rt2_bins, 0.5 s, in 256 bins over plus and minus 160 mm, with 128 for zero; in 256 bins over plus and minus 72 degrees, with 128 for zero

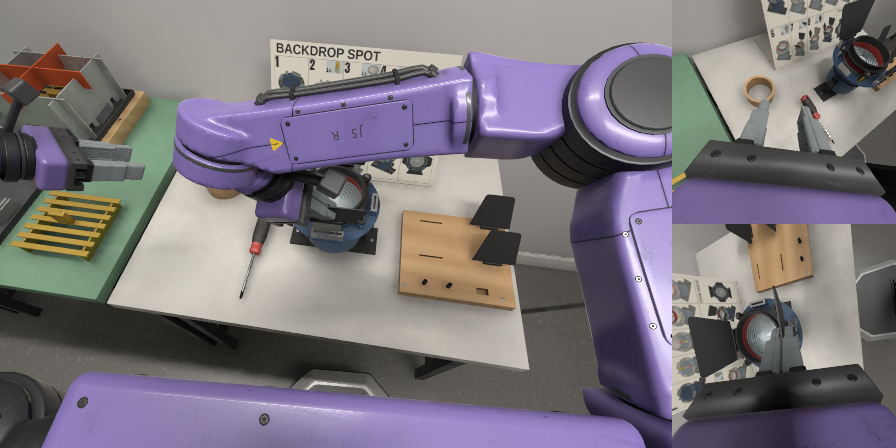R 384 44 1012, 24 -44 -87, -95 5 -29, 5. L 453 383 1012, 55 -53 -65, -69 -72 0, 42. Base. Head 4 59. Camera 118 6 1415, 51 4 -86, 8 -100 0

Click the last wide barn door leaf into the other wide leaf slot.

0 127 127 125 128 128 127 254 128 128 128 128 128 128 142 128 128 128 128 128
